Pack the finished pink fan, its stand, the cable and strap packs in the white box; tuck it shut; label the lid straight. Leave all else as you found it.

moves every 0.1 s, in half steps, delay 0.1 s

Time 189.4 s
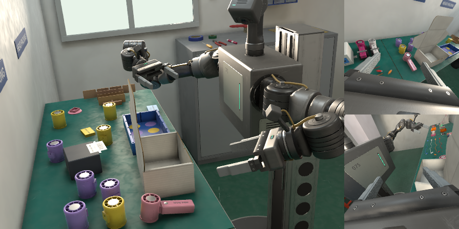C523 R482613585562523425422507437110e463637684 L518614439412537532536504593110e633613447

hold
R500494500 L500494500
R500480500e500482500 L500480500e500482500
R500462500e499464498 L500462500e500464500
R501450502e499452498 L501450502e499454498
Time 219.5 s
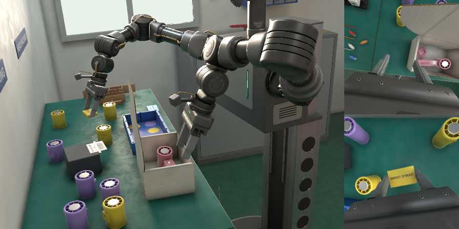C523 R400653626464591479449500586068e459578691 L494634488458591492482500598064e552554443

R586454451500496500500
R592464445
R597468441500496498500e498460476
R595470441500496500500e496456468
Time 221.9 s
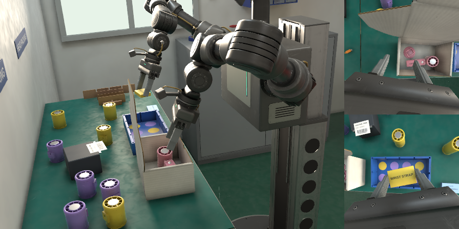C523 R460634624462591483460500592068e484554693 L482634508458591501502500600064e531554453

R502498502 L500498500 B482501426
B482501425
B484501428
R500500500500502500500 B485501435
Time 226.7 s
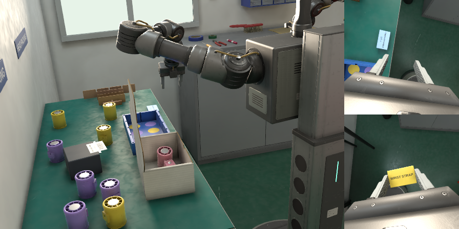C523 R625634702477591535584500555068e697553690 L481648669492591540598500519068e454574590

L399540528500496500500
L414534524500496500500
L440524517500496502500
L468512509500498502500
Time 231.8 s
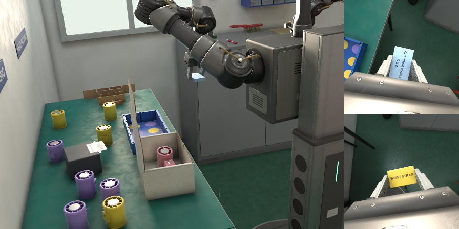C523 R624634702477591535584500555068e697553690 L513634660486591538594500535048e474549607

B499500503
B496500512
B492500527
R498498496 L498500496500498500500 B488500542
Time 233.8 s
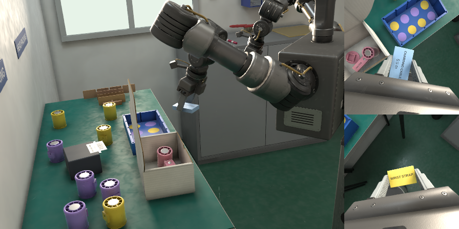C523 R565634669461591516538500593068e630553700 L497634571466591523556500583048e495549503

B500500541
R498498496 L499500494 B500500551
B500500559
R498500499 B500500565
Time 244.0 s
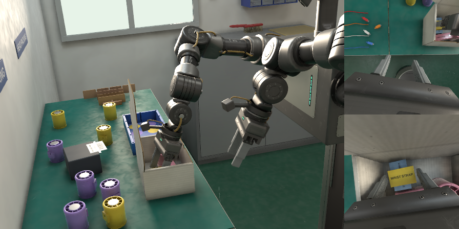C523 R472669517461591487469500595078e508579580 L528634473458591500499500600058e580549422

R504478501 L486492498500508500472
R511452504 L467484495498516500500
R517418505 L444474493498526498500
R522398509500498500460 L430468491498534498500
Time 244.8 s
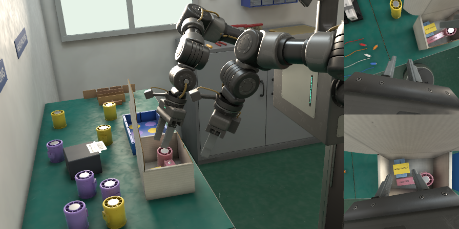C523 R478638523463591484457499591039e512558593 L506624470463592513535501593030e577552421

R518394558505458495500 L426468496498540498500
R517396556506458497500 L431472497498542498500
R515402554506458497500 L435476498498542498500
R509412555506460497500 L438480502498540498500
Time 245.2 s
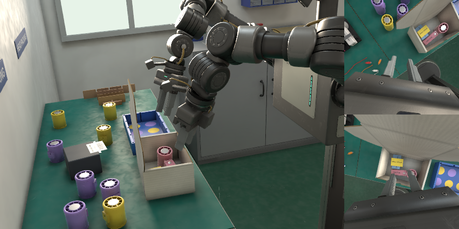C523 R481620533469593478436497577030e516548605 L493619470469593520557502582030e572552425

R499424557505460495500 L442484505496540499500
R493436556505458495500 L447490509496540499500
R483452557506458497500 L451492510498540498500
R475468557506460497500 L455496511498540498500
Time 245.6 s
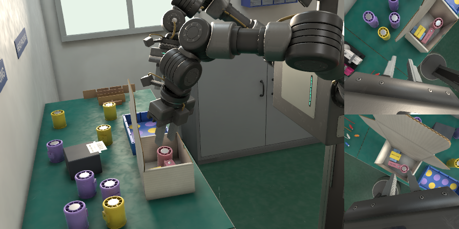C523 R480605545480594474415497553030e521540620 L481616471478594527580502560030e560550439

R464484554508460497500 L460500513497540496500
R456498554508458497500 L460504515497540496500
R446512553506458497500 L462504514498540498500
R440526554506458497500 L464504514498538498500
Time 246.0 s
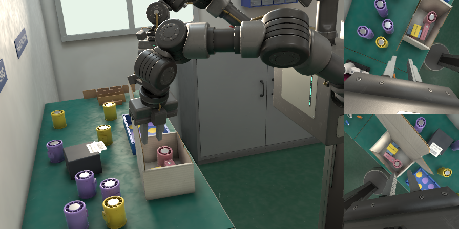C523 R472603556490596473404497527030e521540623 L473616474488595530593500536030e549551454

R434536555506458497500 L469502511498532498500
R430542554506458497500 L477500508498524498500
R428544554506460499500 L488500504
R431544552506462499500 L496500501500504500500
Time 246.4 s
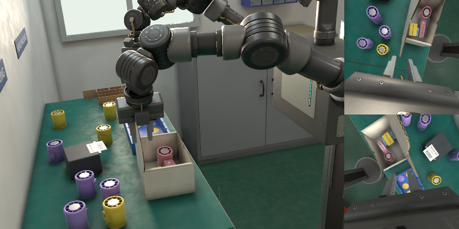C523 R458611567499597475400499499030e517545617 L468617476494595530598500519030e543555465

R444536544506468499500
R460524531504476499500
R478512516502486500500
R493506507
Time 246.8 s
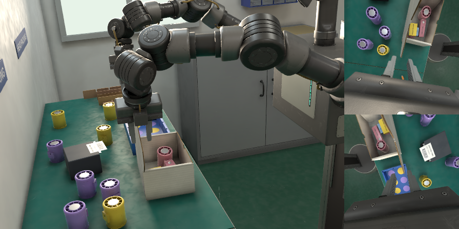C523 R450616573504597478402500482030e514550610 L468617476494595531598500519030e543555465

hold
hold
hold
R499516494 L499516504
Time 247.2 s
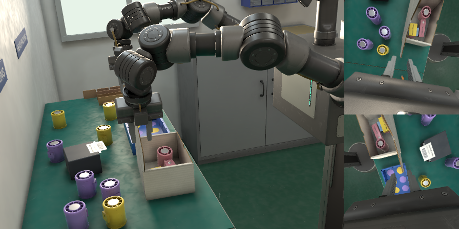C523 R449617574504597478402500481030e513551609 L468617476494595531598500519030e543555465

R500534490500500500496 L497534509500498498496
R500550486e480530503 L496550513
R502556486500500498496e478538504 L497556517
R502552488e481534505 L497550517500500500496
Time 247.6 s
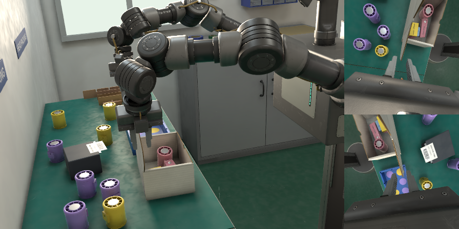C523 R449625571505597478402501481023e510556610 L467625478495595530598499520026e541558463

R502542489500500500496e487524506 L498540514
R503524493 L499522508500500502496
R502510500500500500496 L501510504
L502502500500500500496
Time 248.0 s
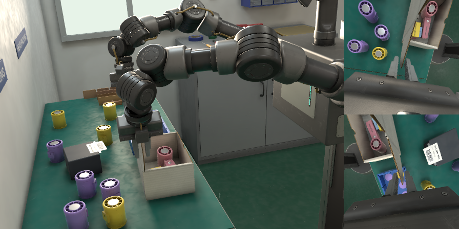C523 R450631570505597478402501481015e508559611 L467631480494595530598499520018e541561462

R500500500500500500496
L500500500500500500497
R502500500500500500497
L500500500500500500497
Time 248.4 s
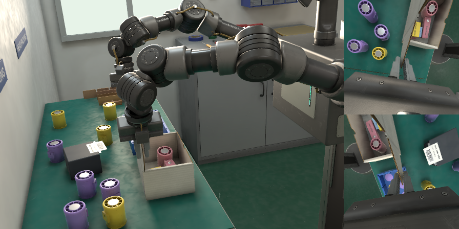C523 R450632570505597478402501481007e508559611 L467631480495595530598499520011e540561462

R500498500500500500497
L500500500500500500497
hold
hold
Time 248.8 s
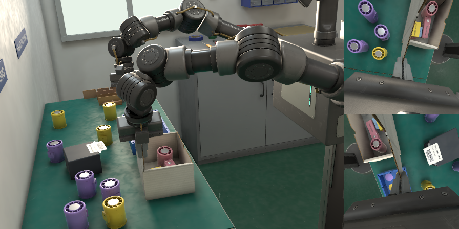C523 R450631570505597478402501481002e508559610 L467631480495595530598499520002e540561462

R502500500 L502500500
R506500501500508500500 L506500501500492500500
R510500500500516500500 L511500502500484500500
R516500501500526500500 L517500505500474500500
R522500500500532500500 L521500507500468500500
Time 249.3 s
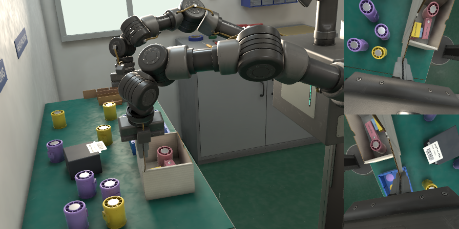C523 R451631570503597478401501488002e509559615 L468631480492595530596500527002e543560458

R526498500500538500500 L526500510500462500500
R526498498500540500500 L526500512500460498500
R526498496500542500500 L527500516502458498500
R525500494500542500500 L525500516502458498500
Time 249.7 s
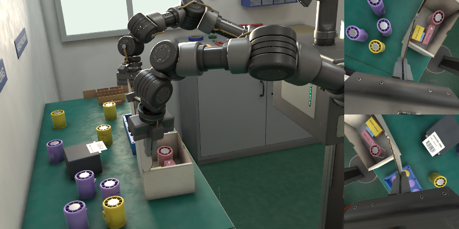C523 R456631570497598478401500514002e509558624 L473631482485595526586500551002e548558448

R527500492500544500500 L523500519500458500500
R527500490498544498500 L522500521500458500500
R524500488500542498500 L520500521500458498500
R524498486500542500500 L518500523502458498500
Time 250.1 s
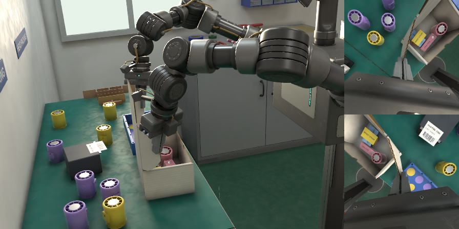C523 R461631569491598480410500543002e510559629 L478631486477595521568500573002e550558444

R524498484500542500500 L518500523502458498500
R524500484500542500500 L516500526500460500500
R521500482498542502500e505488493 L516500526500460500500
R523502482499542504500e509482490 L515502528500460502500
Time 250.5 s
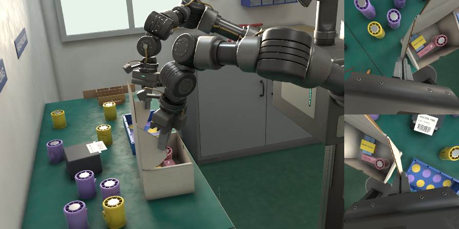C523 R465631566485598484426500567002e510558628 L481631490472595513544500590002e550558445

R523502482497540507500e506486489 L515504528501460506500
R523506480497540509500 L515506528499460508500
R521506480495540509500 L513506530500460510500
R521506480495540509500e503488479 L513508530502460510500
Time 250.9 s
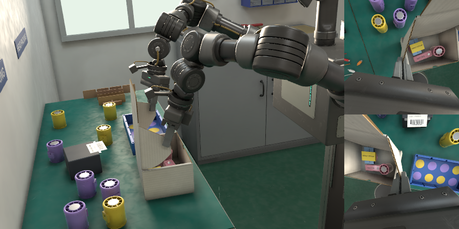C523 R470632562476596488447498585002e511556626 L484632496465594504517502598002e548557449

R519508479494538511500e508478474 L511510529502462512500
R519510479494538513500e508482472 L510510527502464514500
R519512481492536515500 L512514526503466516500
R519514483491532518500 L512516526503468520500e491486542
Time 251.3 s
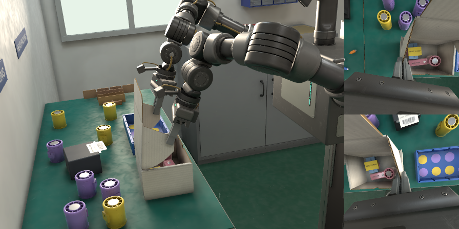C523 R474634558466594491472499596002e512554620 L486634501457590495491501600002e545557455

R518520489491524522500 L513522520500476524500e495478543
R519524495492514528500 L516526514499486529500e494486539
R520530501493506534500e500500474 L519532507495494533500e490496540
R521532503492502536500e507490458 L519536505494498535500e487494557
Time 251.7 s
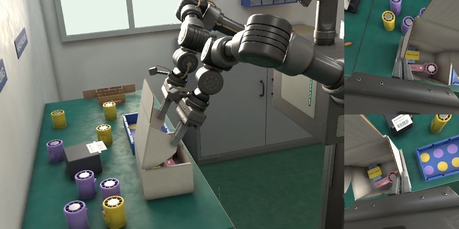C523 R477637556452587492485501599002e511554617 L488637505445582488477499597002e544554462

R519534503494502535500e506494440 L519538503494500535500e482498576
R515534504494502535500e504504422 L517536503494500535500e479504595
R511530502495500531500e508506412 L512534502495498531500e479510607
R508524501496500525500e516500410 L508528501496498525500e482516600
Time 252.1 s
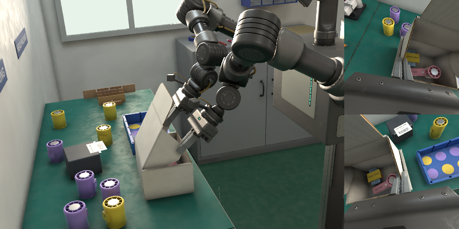C523 R481645556429570487486503599002e512554602 L492645506424563484477497597002e540554481

R504514501498500514500e514498435 L504518501496500515500e488514565
hold
R500500500500502500500
hold
